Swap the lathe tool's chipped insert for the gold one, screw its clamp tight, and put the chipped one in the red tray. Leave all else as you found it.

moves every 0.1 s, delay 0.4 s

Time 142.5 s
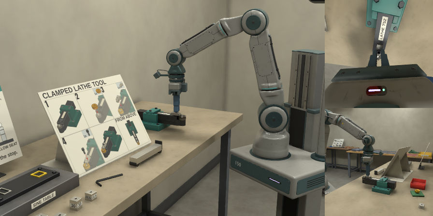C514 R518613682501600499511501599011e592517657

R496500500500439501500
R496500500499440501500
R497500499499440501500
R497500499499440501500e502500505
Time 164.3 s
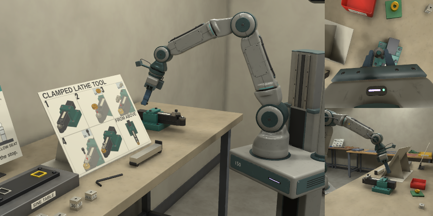C514 R479606689464593504512500599031e583520664

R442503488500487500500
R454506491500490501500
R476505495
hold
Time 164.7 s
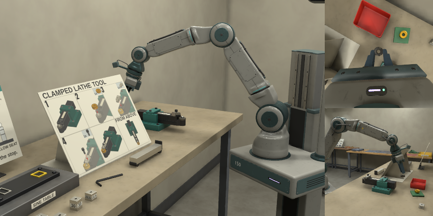C514 R455607687463593497493500600023e563531672

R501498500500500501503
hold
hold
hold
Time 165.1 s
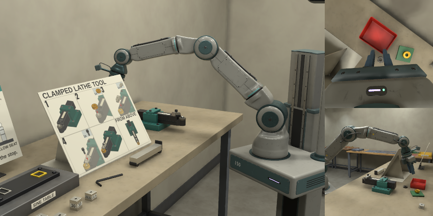C514 R440609683464593493481500598023e548544675

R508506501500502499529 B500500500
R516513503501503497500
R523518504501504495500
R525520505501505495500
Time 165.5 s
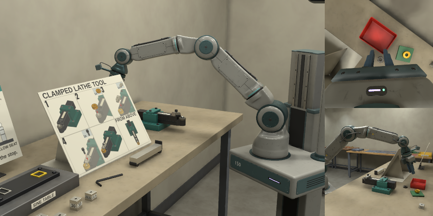C514 R440609683463593493481500598026e548544675

R527522505500506495500
R526521505500505495500
R522518504500504495500
R516514503501503496500
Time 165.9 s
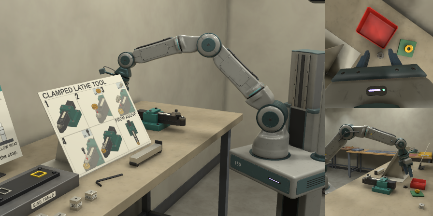C514 R447615684467594495486500599055e550541674

R510507501
R504502500500501500500
hold
hold
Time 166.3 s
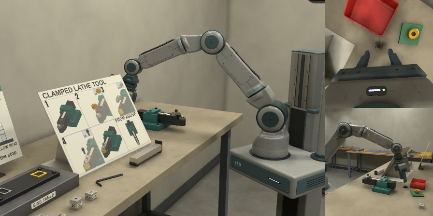C514 R456623687473596498492500600055e554538674

hold
hold
hold
R493509499500500499491
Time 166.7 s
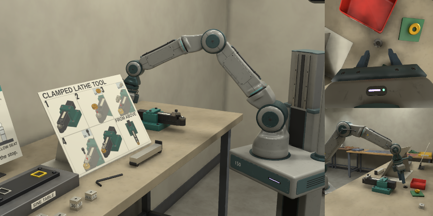C514 R458624687474596498494500600055e555537673

R486517498
R485520498500500500500
R489516499
R493514500
R495514500
R498509500
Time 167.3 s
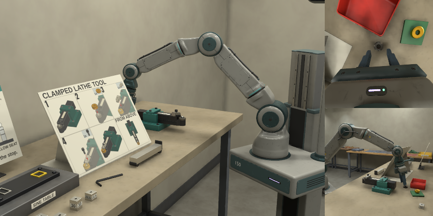C514 R454628686475597498494500600046e552540674

hold
hold
R500501500500500500476
hold
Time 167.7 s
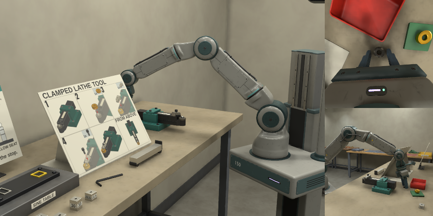C514 R452634686474597498494500600046e548544674

hold
hold
hold
hold
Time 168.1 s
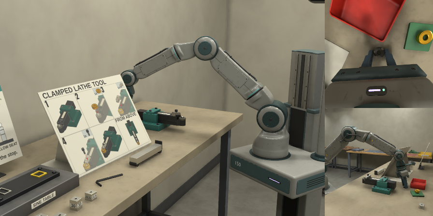C514 R452634686474597498494500600031e547544674

R500489501
R500477500
R497465499
R493465498500499501500
R482475497500496502500
R471487494500494503500
R464498492500493503500
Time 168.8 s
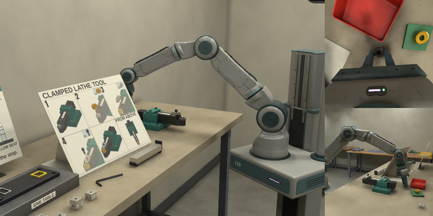C514 R452630686474597498494500600031e548543674

R463502492500493503500
R468502494500494503500
R475502495499495503500
R486501497
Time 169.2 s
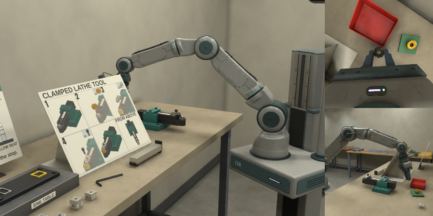C514 R445620685472596497489500599031e546545673

hold
hold
hold
hold
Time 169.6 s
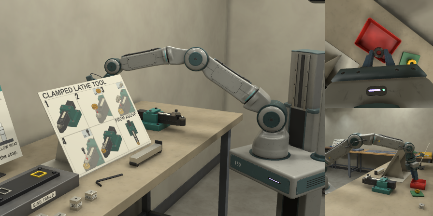C514 R432621682469595494481500598031e537556673

R494511499
R488522497
R486527497
R489521498
R494515499
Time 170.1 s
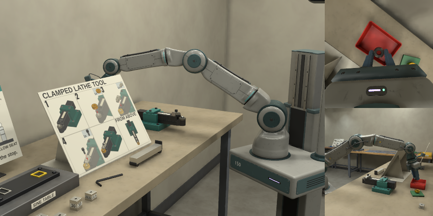C514 R431621682468595493480500598031e536558674

R495512499
R498507499
R499502499500500500510
R500500500500500500508
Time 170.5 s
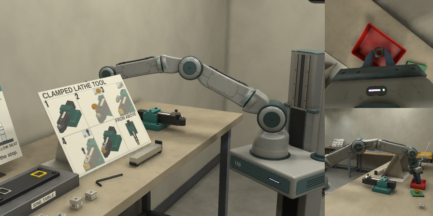C514 R426629681468595493480500598031e532565673

hold
hold
hold
hold
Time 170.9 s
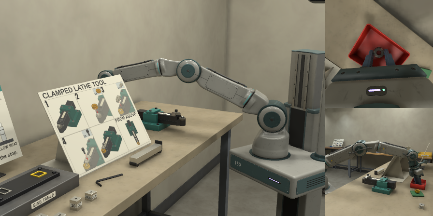C514 R425633680468595493480500598041e530568673

R504487500
R508473502
R514459506500503500500
R519457511500507499531
R525464523501516498500
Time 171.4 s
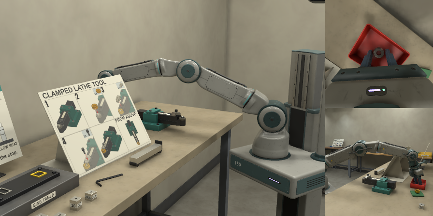C514 R425633680468595493480500598039e530568673

R531477535500524496500
R534489543500531495500
R534496545499533495500
R530504543499531496500
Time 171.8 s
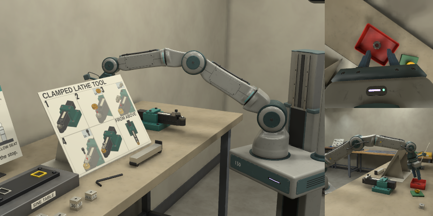C514 R431617684468595496486500599062e535559673

R523511541499527496500
R510518528499517497500
R499521513
R496515504
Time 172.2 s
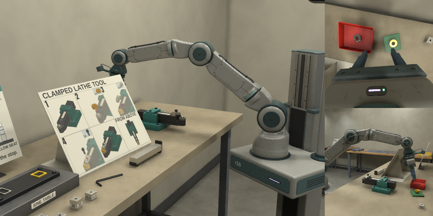C514 R444613701475597507529500596070e543549674

R498506501
hold
hold
hold
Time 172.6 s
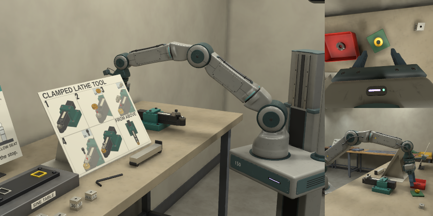C514 R447620711480598510548500588070e542551676

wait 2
R493507503500500500478
R487514507
R486518508
R490515506
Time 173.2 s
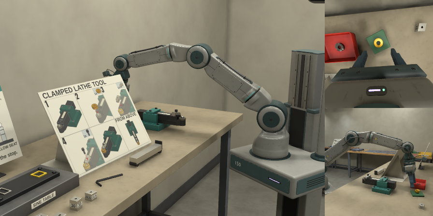C514 R447621711480597511547500588070e541552676

R494513503
R496513502
R498508501
R500502500
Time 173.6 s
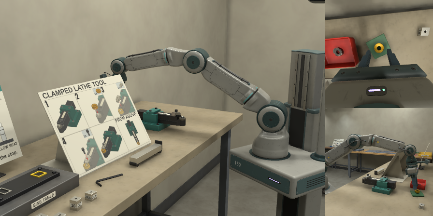C514 R443625713481598510547500588048e537558678

hold
R500500500500500500474
hold
hold
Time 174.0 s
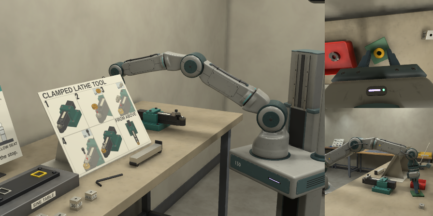C514 R441630714480598510547500588048e535562679

hold
hold
hold
R502486499
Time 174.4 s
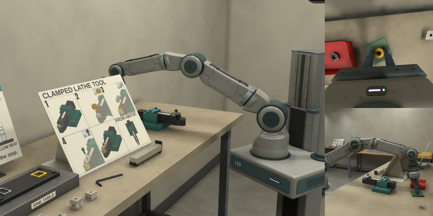C514 R441630714480597511547500588031e535562679

R504471497
R510455494
R517450491e520470495
R530456486e532456491
R543469482
R551483477
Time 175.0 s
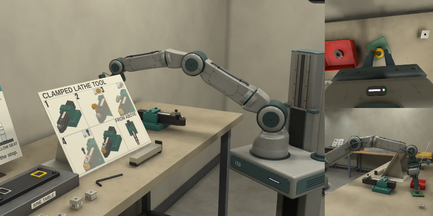C514 R442623713480597511547500588031e536560679

R554491476
R555495476
R555496476
R555496476
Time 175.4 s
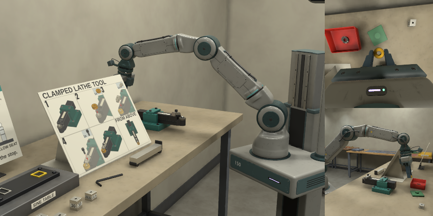C514 R456607707480597511547500588031e548544675

R555496476
R555496476
R555496476
R555496476
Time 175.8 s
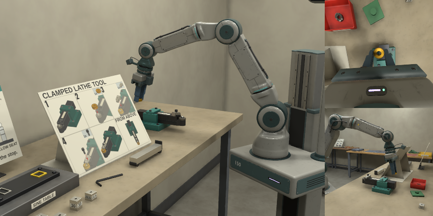C514 R478605698480597511547500588031e568527667

R554496476
R549497478
R541501482
R527508488
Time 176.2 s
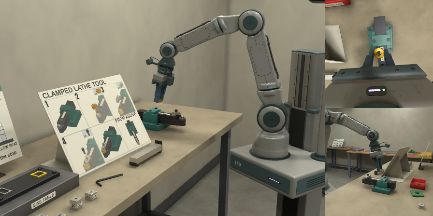C514 R501604689480597511547500588031e589517659

R514514494
R504511498
R501505499
hold
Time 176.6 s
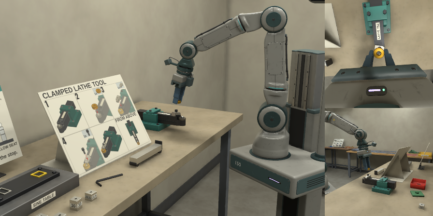C514 R520604681480597511547500588031e609514653

hold
hold
hold
hold
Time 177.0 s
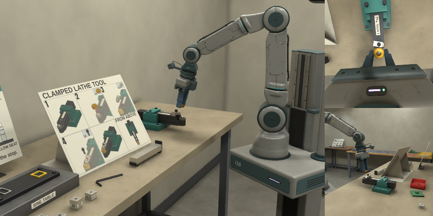C514 R522607680480597511547500588031e611514652

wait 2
R504509499
R507517498
R507522498
R503519499
R500512499
R500505500
